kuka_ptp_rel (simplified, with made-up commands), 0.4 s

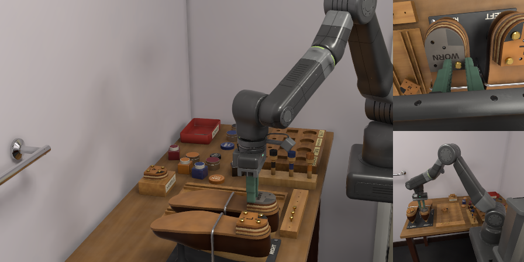R joints -63 46 70 0 63 63, 379 486 171, 0 0 -100, 0 100 0, 19. Torso joints 489. Base. Camera 128 1652 783, 30 -89 -35, -95 -30 -4

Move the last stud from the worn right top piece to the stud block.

PTP_REL {A1 0.03, A2 -0.47, A3 -0.18, A4 0.00, A5 0.64, A6 -0.03}
GRIP(0.3)
